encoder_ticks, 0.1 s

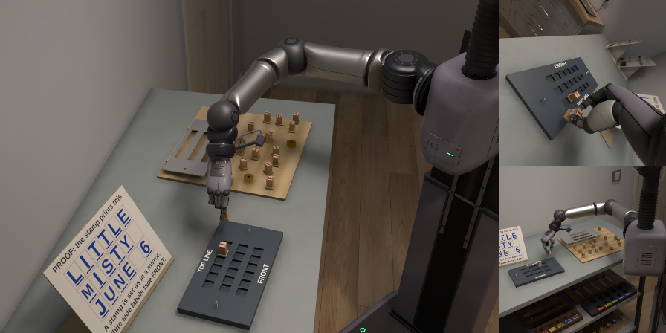R joints 82 73 94 95 -77 -53 -27, 519 -263 85, -1 0 -100, 73 69 -1, 3, tips 13 29 104, 13 51 105, 6 37 53, -8 36 47. Torso joints 785. Base. Camera 1098 513 935, -51 -61 -61, -77 64 0
2977,2882,3116,3131,1174,1448,1737,3,13,29,104,13,51,105,6,37,53,-8,36,47,785,0,0,2048

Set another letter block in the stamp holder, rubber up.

2999,2741,3099,3048,1089,1474,1887,0,14,41,100,15,39,100,6,38,53,-8,36,47,785,0,0,2048
